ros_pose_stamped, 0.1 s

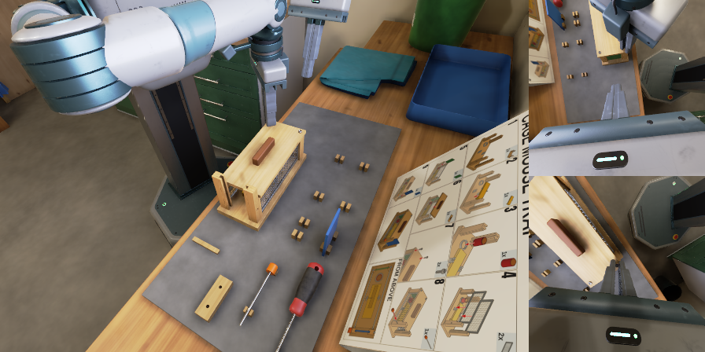R 443 83 921, 0 0 -100, -92 40 0, 8. L 438 215 995, 12 -32 -94, -93 -36 0, 0. Base. Camera 904 -269 1362, -55 38 -75, 63 78 -7
right_pose: {position: {x: 0.4433, y: 0.0830, z: 0.9214}, orientation: {x: 0.550, y: -0.835, z: 0.001, w: 0.003}}
right_gripper: {position: 0.0079}
left_pose: {position: {x: 0.4375, y: 0.2145, z: 0.9951}, orientation: {x: 0.812, y: -0.558, z: 0.143, w: 0.097}}
left_gripper: {position: 0.0000}
base: {forward: 0.0000, left: 0.0000, turn_left: 0.000}

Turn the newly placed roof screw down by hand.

right_pose: {position: {x: 0.4440, y: 0.0830, z: 0.9216}, orientation: {x: 0.248, y: -0.969, z: 0.004, w: 0.001}}
right_gripper: {position: 0.0000}
left_pose: {position: {x: 0.4375, y: 0.2148, z: 0.9950}, orientation: {x: 0.812, y: -0.558, z: 0.143, w: 0.097}}
